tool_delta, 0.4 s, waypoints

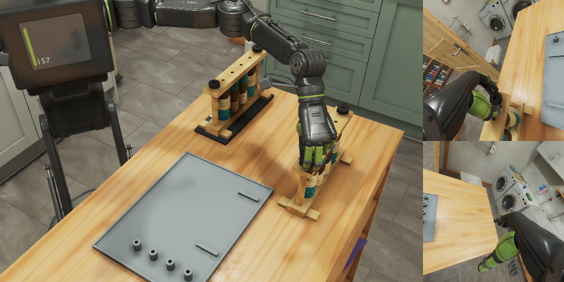R -439 596 609, 0 100 0, 34 0 -94, 96, tips 15 -12 123, 21 106 124, 4 106 125, -13 107 122, -28 104 102. L 208 754 787, 1 100 0, -15 1 99, 30, tips 15 -23 124, 24 -68 125, 6 -69 125, -10 -42 56, -22 -42 51. Base. Camera 938, -1 66 75, 100 2 0

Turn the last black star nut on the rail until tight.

R500500500 L500501501500500428514t500506500i500491500m500492500r500501506l500502505 B500500500
